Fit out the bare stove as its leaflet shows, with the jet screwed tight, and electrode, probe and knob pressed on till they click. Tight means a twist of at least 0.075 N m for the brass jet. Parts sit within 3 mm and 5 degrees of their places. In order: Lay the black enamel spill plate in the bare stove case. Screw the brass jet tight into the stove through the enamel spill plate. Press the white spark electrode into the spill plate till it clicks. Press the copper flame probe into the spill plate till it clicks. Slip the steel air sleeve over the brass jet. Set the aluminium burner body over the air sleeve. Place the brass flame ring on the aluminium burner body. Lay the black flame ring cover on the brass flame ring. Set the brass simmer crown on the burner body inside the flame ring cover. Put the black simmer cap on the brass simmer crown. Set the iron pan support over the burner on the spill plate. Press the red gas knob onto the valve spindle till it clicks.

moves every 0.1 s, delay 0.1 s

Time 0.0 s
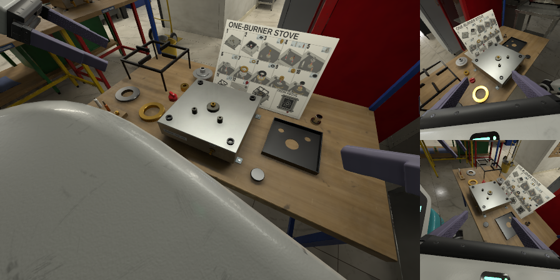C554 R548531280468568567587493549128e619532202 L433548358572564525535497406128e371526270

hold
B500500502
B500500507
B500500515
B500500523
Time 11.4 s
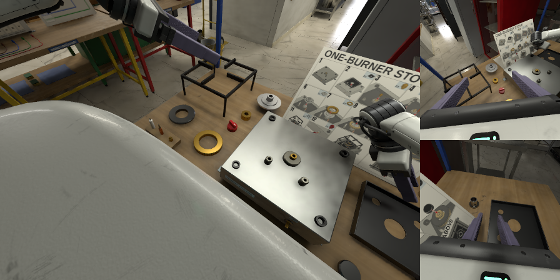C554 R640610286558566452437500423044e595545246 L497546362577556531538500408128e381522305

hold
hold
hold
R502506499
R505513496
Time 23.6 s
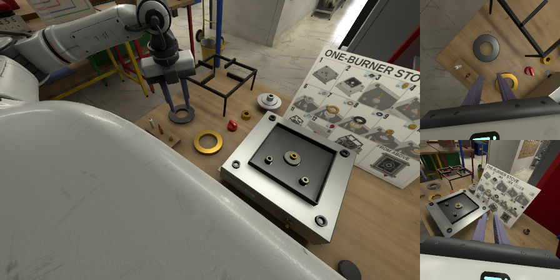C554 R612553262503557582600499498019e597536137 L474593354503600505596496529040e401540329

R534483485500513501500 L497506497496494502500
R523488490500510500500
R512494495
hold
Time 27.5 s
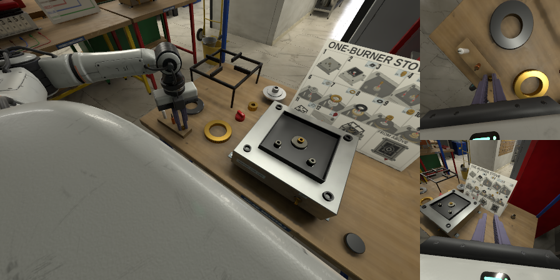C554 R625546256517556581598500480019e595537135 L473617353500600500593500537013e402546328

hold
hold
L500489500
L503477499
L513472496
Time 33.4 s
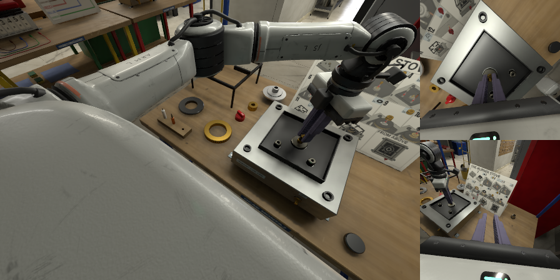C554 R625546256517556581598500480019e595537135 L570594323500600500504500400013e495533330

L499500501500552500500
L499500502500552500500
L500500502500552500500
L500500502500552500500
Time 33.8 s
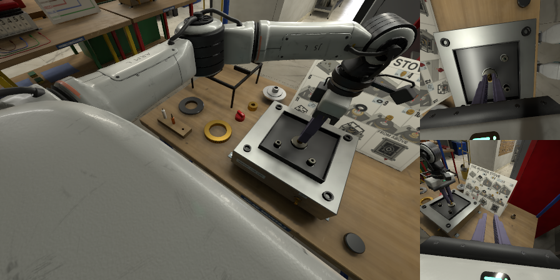C554 R625546256517556581598500480019e595537135 L570594323500600499432500427013e495532330

L500501503500552500500
L500501503500552499500
L501501503500552499500
L501501503500553499500
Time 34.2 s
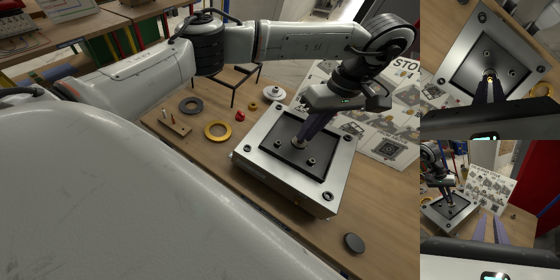C554 R625546256517556581598500480019e595537135 L570594323500600499400500497013e495532330

L502501503500553499500
L502501503501552499500
L502501503501552499500
L503501503500552499500
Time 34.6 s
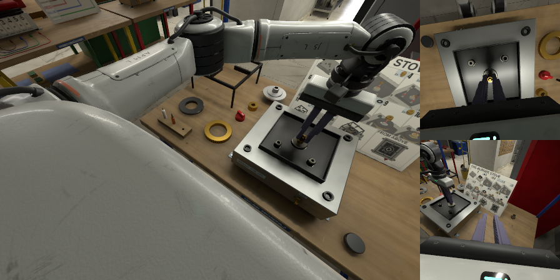C554 R625546256517556581598500480019e595537135 L569594323499600499428500569013e495532330

L503501502500548499510
L503501502500530498500
L503501502500511498500
hold
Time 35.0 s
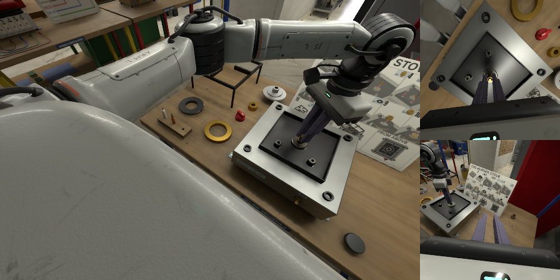C554 R625546256517556581598500480019e595537135 L569594323499600499484501599013e495531330

hold
hold
L500499499501500500500
hold
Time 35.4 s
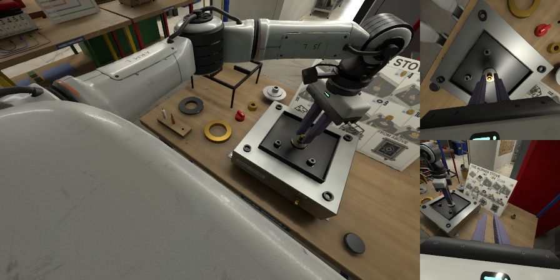C554 R625546256517556581598500480019e595537135 L570594323500600499486501599023e495531330

L500500500500500500500
hold
hold
L501500500500478500500
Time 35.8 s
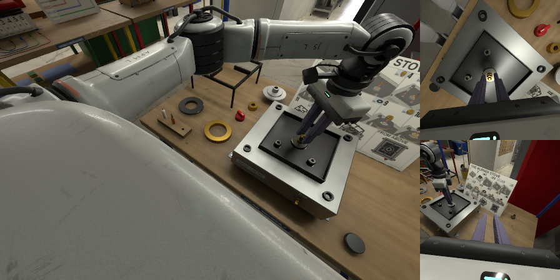C554 R625546256517556581598500480019e595537135 L570594323500600500486500599023e495531330

L500500500500455500500
L500500500500447500500
L500500500500447501500
L500500500500446501500
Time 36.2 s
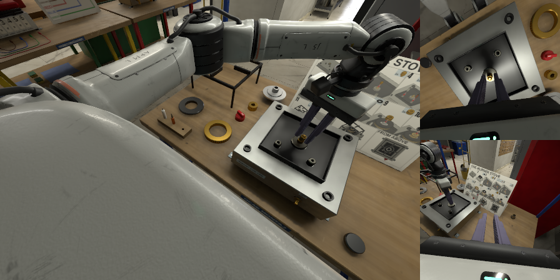C554 R625546256517556581598500480019e595537135 L570594323500600500438500578023e495531330

L500500499500446500500
L500500500500447500500
L500500500500447500500
L500500500500446500500
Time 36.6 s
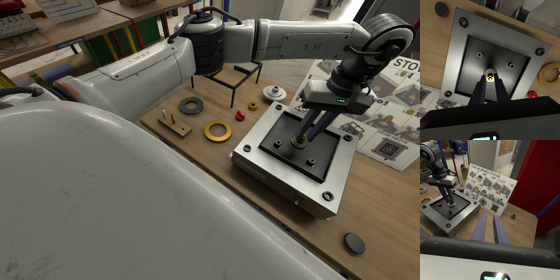C554 R625546256517556581598500480019e595537135 L570594323500600500400500510023e495531330

L500500500500446500500
L500500500500447500500
L500500500500447500500
L500500500500446501500
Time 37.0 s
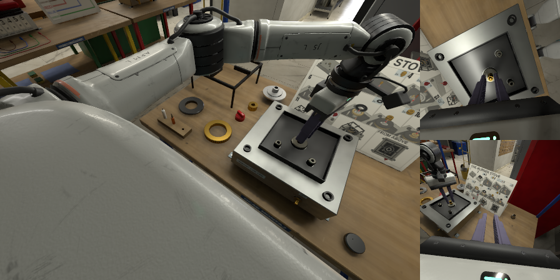C554 R625546256517556581598500480019e595537135 L570594323500600500424500435023e495532330

Re500501500 L500500500500446501500e501504499
L500500500500447500500
L500500500500447500500
L500500500500446500500
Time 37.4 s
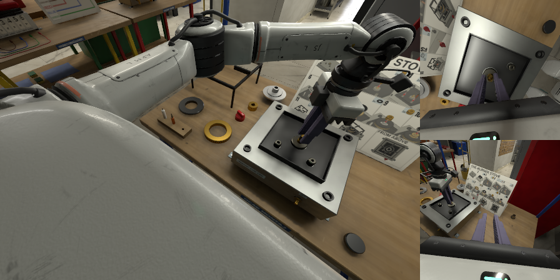C554 R625546256517556581598500480019e595537135 L570594323500600499494499400023e495533330

L500500500500446500500
L500500500500447501500
L500500500500447501500
L500500499501446501500
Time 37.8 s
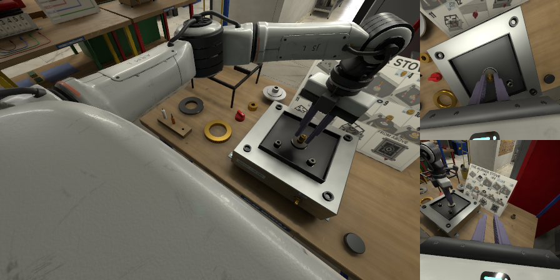C554 R625546256517556581598500480019e595537135 L570594323500600499568499427023e495533330

L500500500501446500500
L500500500500447500500
L500500500500447500500
L500500500500446501500
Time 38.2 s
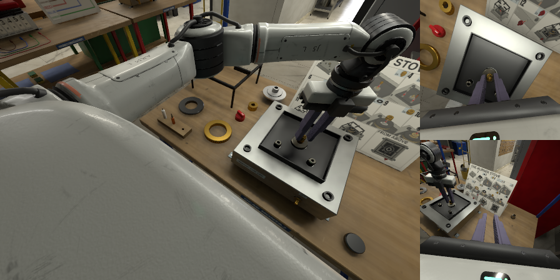C554 R625546256517556581598500480019e595537135 L570594323500600499600500498023e495533330

L500500500500450501500
L500500501500469500500
L500500500500489500500
hold
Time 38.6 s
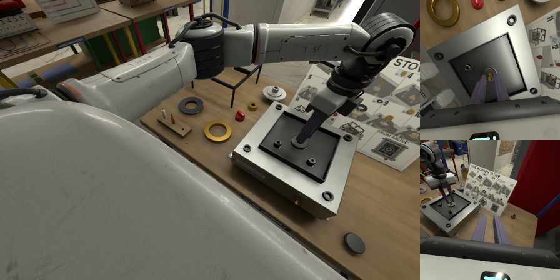C554 R625546256517556581598500480019e595537135 L570594323500600499580500561023e495534330

L500500500500500500477
hold
hold
hold
hold
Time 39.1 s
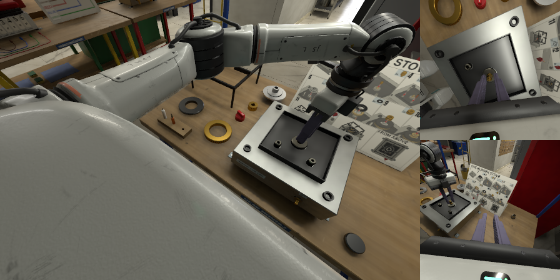C554 R625546256517556581598500480019e595537135 L570594323500600499578500562023e495534330

hold
hold
hold
L501500501500522500500
L501500501500543499500
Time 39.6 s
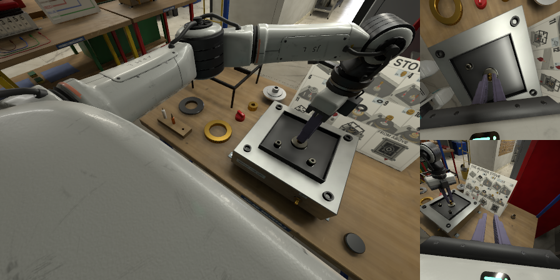C554 R625546256517556581598500480019e595537135 L570594323500600499579501562013e495534330

L501500501500551499500
L501500501500553499500
L501500501500553499500
L501500501500553499500
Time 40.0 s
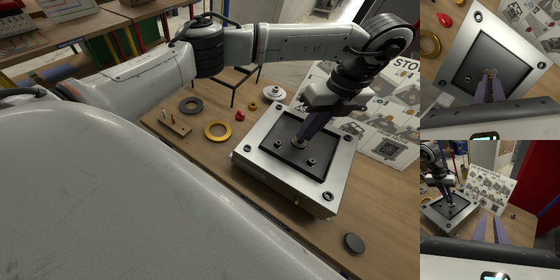C554 R625546256517556581598500480019e595537135 L570594323499600499600501497013e495533330

L501500501500553499500
L501500501500552499500
L501500501500552499500
L501500501500553499500
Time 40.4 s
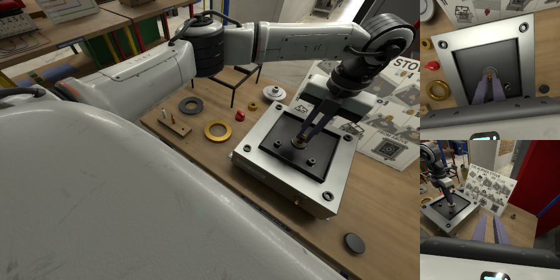C554 R625546256517556581598500480019e595537135 L570594323499600500569500427013e495533330

L501500501500553499500
L501500501499553499500
L501500501499553499500
L501500501500552499500
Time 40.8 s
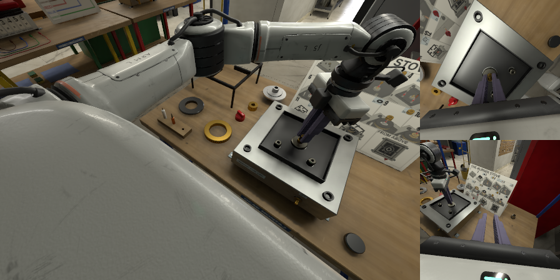C554 R625546256517556581598500480019e595537135 L570594323499600500497500400013e495532330

L501500501500552499500
L501500501500552499500
L501500501500552499500
L501500501500552500500
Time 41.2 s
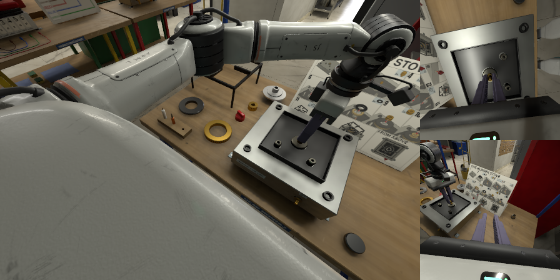C554 R625546256517556581598500480019e595537135 L570594323500600500427499431013e495532330

L501500501500552500500
L501500501499553499500
L501500501499553499500
L501500501500552499500
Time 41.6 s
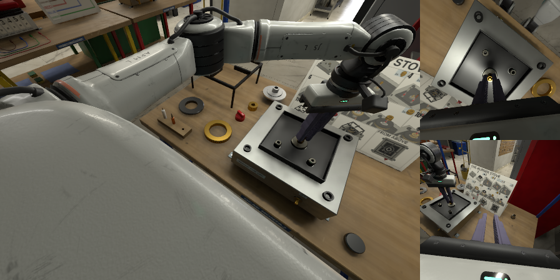C554 R625546256517556581598500480019e595537135 L570594323500600499400500503013e495532330

L501500501500552499500
L501500501500552499500
L501500501500552499500
L501500501500549499510
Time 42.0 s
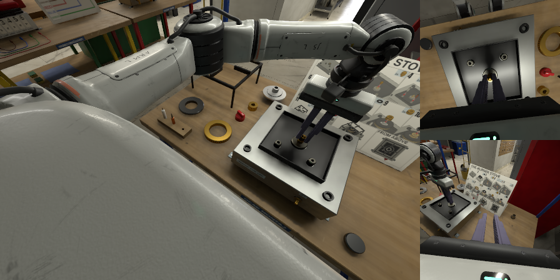C554 R625546256517556581598500480019e595537135 L570594323500600499431500572013e495531330

L501500501500531499500
hold
hold
L501500500500500500500
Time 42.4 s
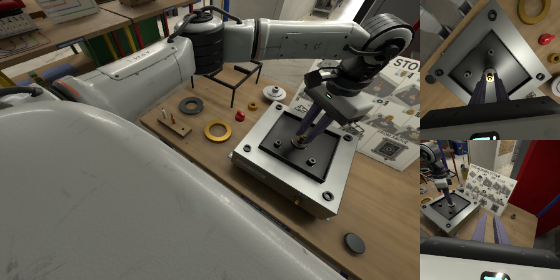C554 R625546256517556581598500480019e595537135 L570594323500600499471501596023e495531330

hold
hold
hold
L499500500500478500500
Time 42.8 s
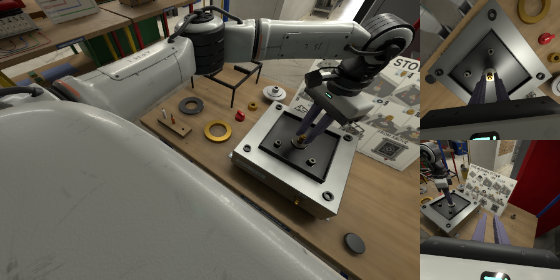C554 R625546256517556581598500480019e595537135 L570594323500600499471501596023e495531330

L499500500500455500500
L500500500500447501500
L500500500500447501500
L500500500500446500500
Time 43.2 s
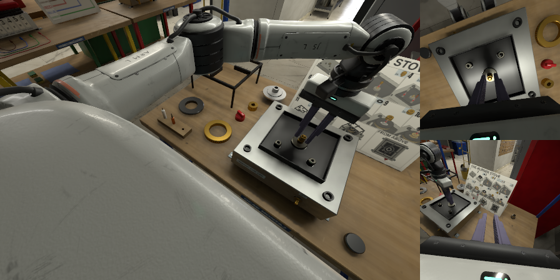C554 R625546256517556581598500480019e595537135 L570594323500600499427500568023e495531330

L500500500501446500500
L500500500500447501500
L500500500500447500500
L500500500500446500500
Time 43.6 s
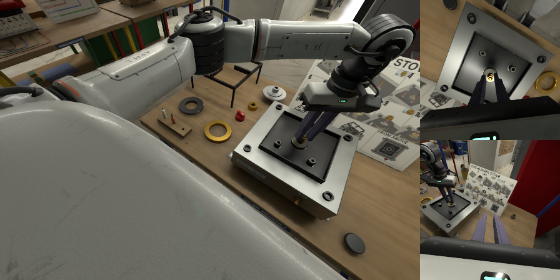C554 R625546256517556581598500480019e595537135 L570594323499600500400499495023e495531330

Re500501500 L500500500500446500500e500505500
L500500500500446500500
L500501500500447500500
L500500500500447500500
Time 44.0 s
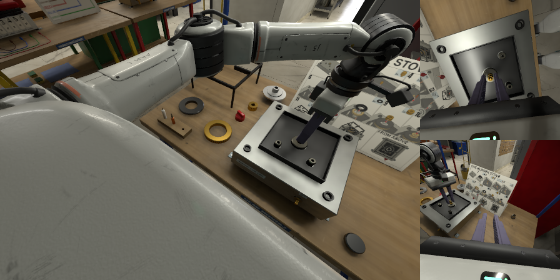C554 R625546256517556581598500480019e595537135 L570594323500600500435500424023e495533330

L500500500500446500500
L500500500500446501500
L500500500500447501500
L501500499500447500500
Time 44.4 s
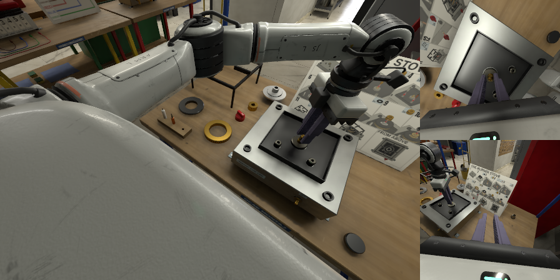C554 R625546256517556581598500480019e595537135 L570594323500600499510499400023e495533330

L500500499500446500500
L500500500500446500500
L500500501500447501500
L500500500500447501500
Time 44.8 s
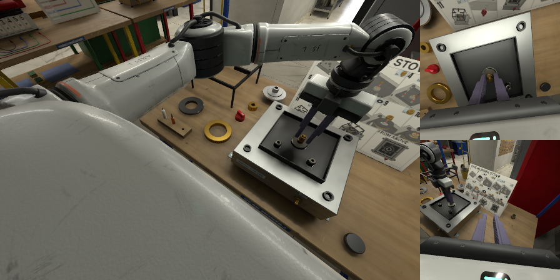C554 R625546256517556581598500480019e595537135 L570594323500600499578499438023e495533330

L500500500501446501500
L500500500501446500500
L500500500500447500500
L500500500500447500500
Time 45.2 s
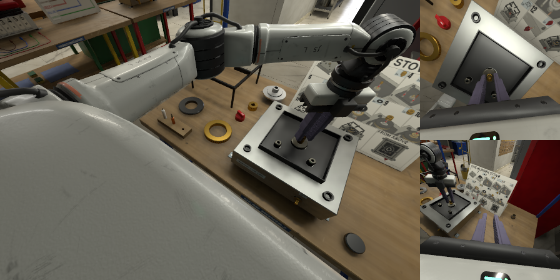C554 R625546256517556581598500480019e595537135 L570594323500600500599500514023e495534330

L500500500500450501500
L500500500500469501500
L500500500500489500500
hold
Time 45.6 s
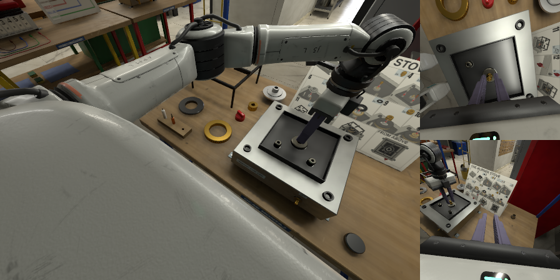C554 R625546256517556581598500480019e595537135 L570595323499600499570501572023e496534330

L500500500500500500477
hold
hold
hold
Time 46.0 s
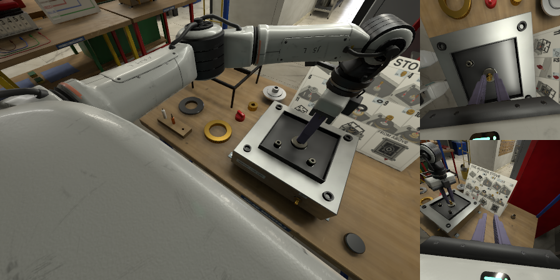C554 R625546256517556581598500480019e595537135 L570595323500600500568501573019e496534330

hold
hold
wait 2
L501500501500522499500
L501500501500545499500
